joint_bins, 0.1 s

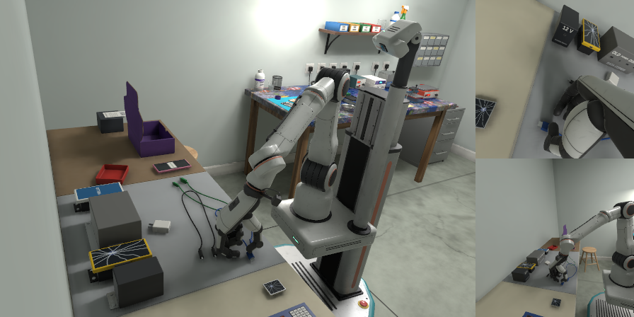R joints -32 1 117 -29 55 40, 476 256 7, -29 13 -95, 93 -20 -32, 6, tips 24 47 155, 25 87 157, 9 61 105, -14 57 94, -30 55 85. Torso joints 291. Base. Camera 868 1001 727, -38 -82 -44, -92 38 8

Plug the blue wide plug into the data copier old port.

125 126 132 125 125 135 11 128 128 128 128 128 128 128 128 128 128 128 128 128 128 128 128 128 128 128
